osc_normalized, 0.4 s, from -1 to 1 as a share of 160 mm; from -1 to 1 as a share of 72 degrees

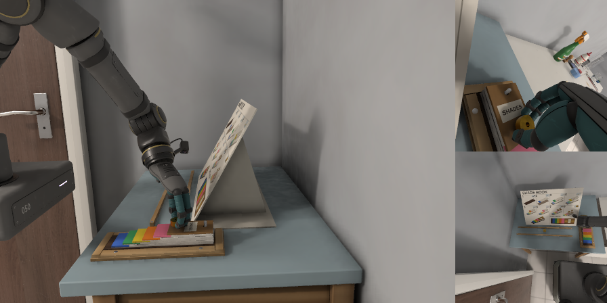R 452 -16 836, 1 0 -100, 48 -88 0, 21, tips 14 21 105, 20 54 105, 6 55 105. Base. Camera 533 -649 1101, 3 98 -20, 100 -4 -3

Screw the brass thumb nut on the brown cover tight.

[-0.001, 0.008, 0.001, -0.001, -0.001, 0.661, 0.15, -0.004, -0.036, 0.001, 0.001, 0.047, 0.000, 0.000, 0.040, 0.000, 0.000, 0.000, 0.000]
